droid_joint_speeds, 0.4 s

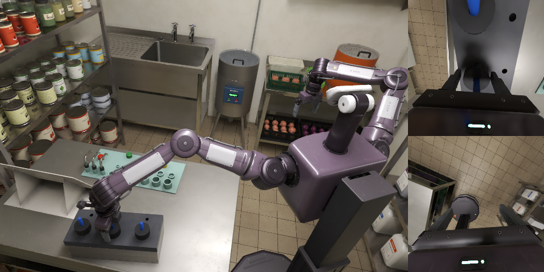R joints -35 144 46 99 -79 40 139, 484 -241 354, 0 0 -100, 0 -100 0, 110. L joints -57 125 -75 59 60 37 -150, 200 772 158, 0 0 -100, 88 -47 0, 69. Torso joints 749. Base. Camera -438 667 1109, 72 -28 -63, -31 -95 6

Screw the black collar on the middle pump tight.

[0.00, 0.00, 0.00, 0.00, 0.00, 0.00, 0.00, 0.00, 0.16, 0.01, 0.03, 0.07, -0.19, 0.11, 0.48, 0.37, 0.000, 0.000, 0.000, 0.000]
